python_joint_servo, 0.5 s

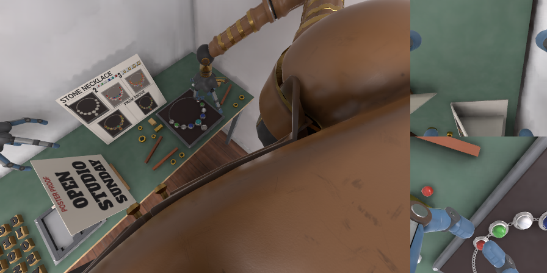R joints 63 99 -129 115 81 -51 -37, 543 -398 65, 0 0 -100, 2 100 0, 23, tips 0 -21 163, 142 0 161, 0 21 163, -144 0 159. L joints 60 72 -84 84 82 -88 -111, 737 418 168, 2 -20 -98, 68 72 -13, 190, tips 0 105 179, 105 0 179, 0 -105 179, -105 0 179. Torso joints 450. Base. Camera 83 -35 810, 31 -25 -92, -61 -79 0
right.servo_j([1.098, 1.731, -2.247, 2.012, 1.410, -0.895, -0.638])
right.gripper.move(0.023)
right.move_thumb(0.000, -0.021, 0.163)
right.move_index(0.142, 0.000, 0.161)
right.move_middle(0.000, 0.021, 0.163)
right.move_ring(-0.144, 0.000, 0.159)
left.servo_j([1.052, 1.260, -1.468, 1.459, 1.431, -1.532, -1.938])
left.gripper.move(0.190)
left.move_thumb(0.000, 0.105, 0.179)
left.move_index(0.105, 0.000, 0.179)
left.move_middle(0.000, -0.105, 0.179)
left.move_ring(-0.105, 0.000, 0.179)
torso.move(0.450)
base.move(0.000, 0.000, 0.000)

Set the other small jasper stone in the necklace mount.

right.servo_j([1.180, 1.675, -2.232, 1.848, 1.477, -0.907, -1.049])
right.move_index(0.147, 0.000, 0.156)
right.move_middle(0.000, 0.021, 0.162)
right.move_ring(-0.147, 0.000, 0.157)
left.servo_j([1.052, 1.263, -1.466, 1.460, 1.434, -1.535, -1.937])
torso.move(0.447)
